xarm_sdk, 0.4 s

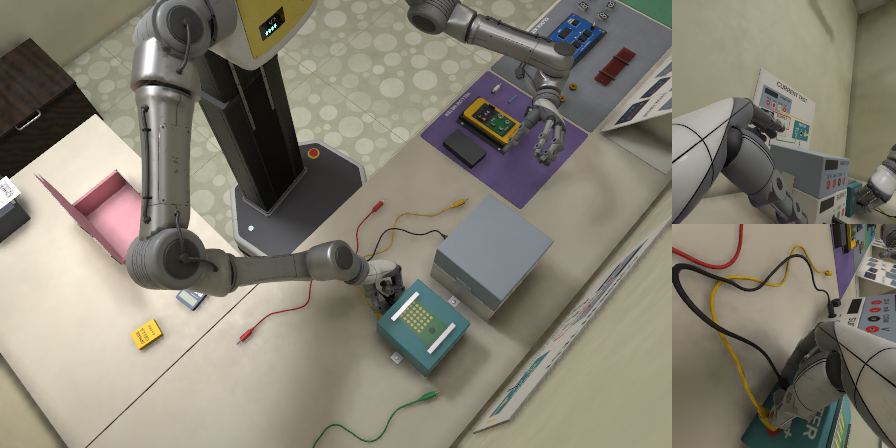R 582 -282 30, 55 -28 -78, 14 96 -24, 8, tips 17 33 122, 19 66 123, 7 48 69, -11 46 61. L 652 156 167, -10 -95 -30, -68 29 -67, 104, tips 9 10 133, 25 -112 135, 6 -113 135, -11 -113 131. Camera 758 -590 1234, -30 30 -91, 81 59 -7
right.set_servo_cartesian([581.6, -282.3, 30.0, -162.8, 34.9, -178.5])
right.set_gripper_position(62)
right.move_thumb(16.9, 33.4, 121.8)
right.move_index(19.3, 66.2, 122.6)
right.move_middle(7.2, 48.1, 68.6)
right.move_ring(-10.9, 45.8, 61.0)
left.set_servo_cartesian([651.8, 155.7, 166.8, -114.4, -42.5, -169.0])
left.set_gripper_position(850)
left.move_thumb(8.8, 9.9, 133.1)
left.move_index(24.9, -112.4, 134.9)
left.move_middle(6.5, -112.6, 135.3)
left.move_ring(-11.4, -113.2, 131.3)

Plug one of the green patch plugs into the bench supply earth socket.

right.set_servo_cartesian([579.1, -282.0, 41.1, -162.8, 35.0, -178.5])
right.set_gripper_position(92)
right.move_thumb(16.9, 31.4, 122.7)
right.move_index(18.3, 70.2, 123.0)
right.move_middle(7.2, 47.5, 79.5)
right.move_ring(-10.9, 43.1, 71.0)
left.move_middle(6.5, -112.5, 135.3)
